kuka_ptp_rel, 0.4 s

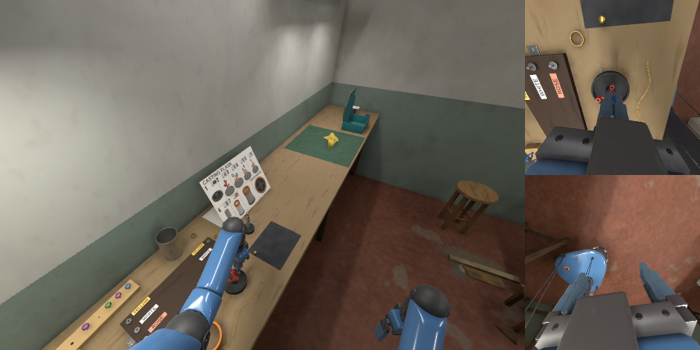R joints 33 -1 111 0 -110 -33, 368 -403 121, 0 0 -100, 0 -100 0, 94. L joints -12 30 65 0 -95 -35, 601 107 105, 0 0 -100, -72 -69 0, 6. Torso joints 830. Base. Camera 118 1 911, 80 1 -60, 2 -100 0

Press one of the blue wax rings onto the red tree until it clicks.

R: PTP_REL {A1 0.03, A2 0.05, A3 -0.09, A4 0.01, A5 0.02, A6 -0.03}
L: PTP_REL {A1 -0.17, A2 0.44, A3 -3.16, A4 -0.02, A5 2.71, A6 0.16}
L: GRIP(0.0)
